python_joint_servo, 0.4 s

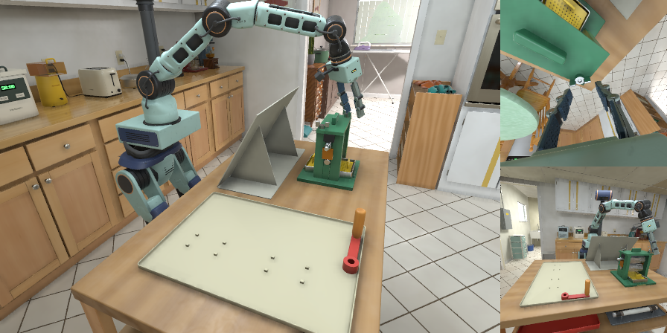R joints 2 49 23 55 -4 58 -36, 737 179 212, 27 29 -92, -74 67 -1, 56. Torso joints 383. Base. Camera 824 -870 487, -38 81 -44, 91 41 -3
arm.servo_j([0.030, 0.860, 0.394, 0.967, -0.067, 1.017, -0.625])
arm.gripper.move(0.056)
torso.move(0.383)
base.move(0.000, 0.000, 0.000)

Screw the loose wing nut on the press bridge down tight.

arm.servo_j([0.095, 0.772, 0.408, 1.121, -0.045, 0.956, -0.649])
arm.gripper.move(0.032)
